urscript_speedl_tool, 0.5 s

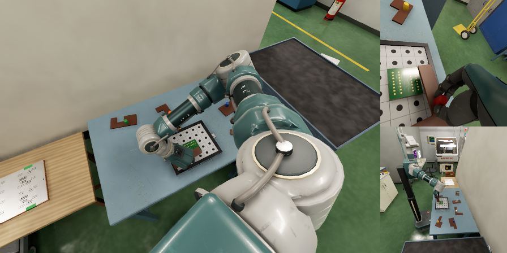R -27 645 245, -3 99 11, 97 6 -22, 10, tips 15 32 124, 24 57 125, 6 57 125, -10 43 56, -22 42 51. Base. Head -44 58. Camera 725, 0 85 53, 100 0 0

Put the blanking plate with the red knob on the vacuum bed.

speedl(in_tool([-0.002, 0.004, 0.031, 0.00, -0.01, 0.03]), a=5)
rq_move(255)
set_thumb([0.002, -0.008, 0.003])
set_index([0.000, 0.000, 0.000])
set_middle([0.001, 0.004, 0.002])
set_ring([0.000, 0.000, 0.000])
set_little([0.001, 0.000, 0.002])
set_base([0.000, 0.000, 0.000])
set_head([0.00, 0.00])
